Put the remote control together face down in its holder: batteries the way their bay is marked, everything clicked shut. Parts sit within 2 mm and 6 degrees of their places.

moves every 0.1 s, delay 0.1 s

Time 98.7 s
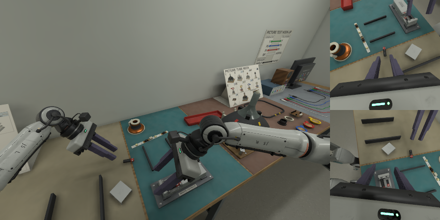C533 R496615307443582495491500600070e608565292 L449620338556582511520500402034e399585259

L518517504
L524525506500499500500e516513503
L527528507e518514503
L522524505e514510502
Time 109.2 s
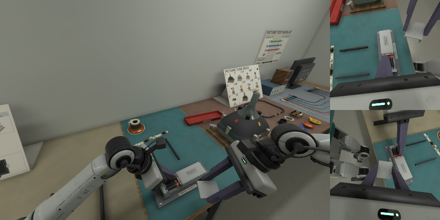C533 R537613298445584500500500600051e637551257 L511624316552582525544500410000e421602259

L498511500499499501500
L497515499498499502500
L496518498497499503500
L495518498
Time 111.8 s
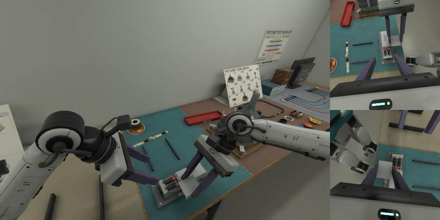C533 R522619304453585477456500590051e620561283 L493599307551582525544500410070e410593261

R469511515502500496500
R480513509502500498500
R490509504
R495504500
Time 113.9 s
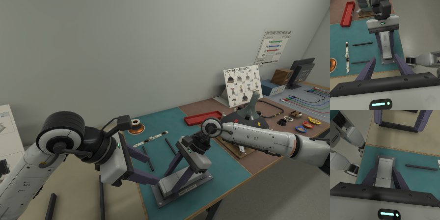C533 R508628312450583476456500590051e608568292 L493599307552582525544500410070e410594261

R503514499
R502510499501500497500
R501505500501500498500
R500501500501500499510
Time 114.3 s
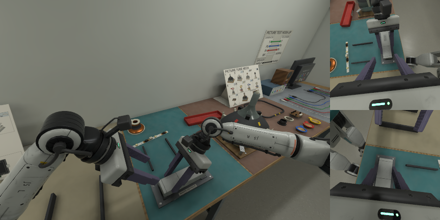C533 R508628311450583476456500590051e608568292 L493599307552582525544500410070e410593261

R500500500
hold
hold
hold
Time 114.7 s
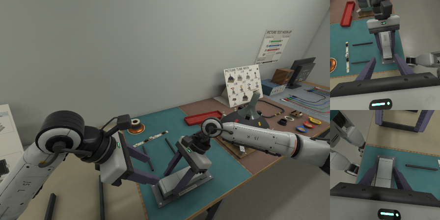C533 R508628311451584476456500590061e608568291 L493598307552582525544500410070e410593261

hold
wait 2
R502490501
R506478503500500500515
R513468507e508483499
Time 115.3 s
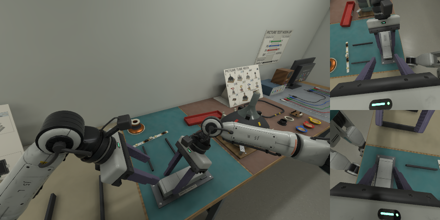C533 R509625311451584477456500590061e609566291 L493599307552582525544500410070e410593261

R521463510e511480497
R527463513
R530468515
R526476513
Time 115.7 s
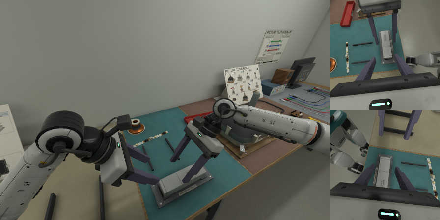C533 R519609316451584477457499590076e615558289 L493599307552582525544500410070e410593261

R519483509
R510491504
hold
hold
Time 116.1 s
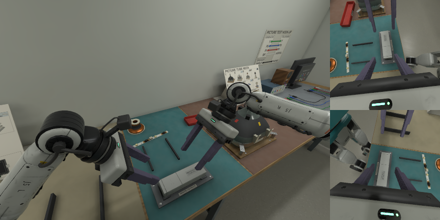C533 R526603319451584477456500590076e616556287 L493599307552582525544500410070e410593261

hold
hold
hold
hold
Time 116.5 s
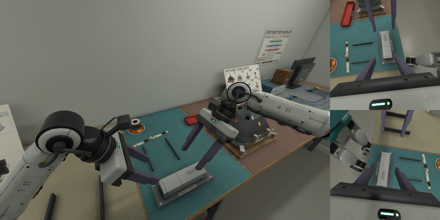C533 R526603319451584477456500590076e616556287 L493599307552582525544500410070e410593261

hold
hold
hold
hold
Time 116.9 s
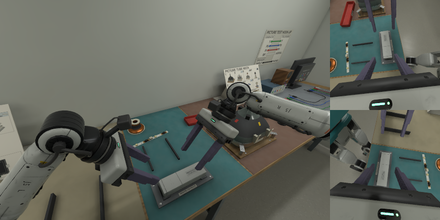C533 R526603319451584477456500590076e616556287 L493599307552582525544500410070e410593261

done
